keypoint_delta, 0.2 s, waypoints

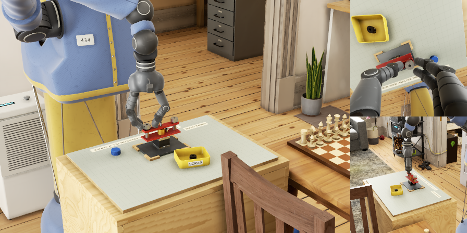R -100 773 1694, -1 100 -1, -99 -1 -13, 25, tips 0 -24 177, 15 23 178, -15 23 178. Camera 894, -1 41 91, 100 1 0

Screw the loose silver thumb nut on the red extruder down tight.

R500499500484501534515500466t500500500i500500500m500501500
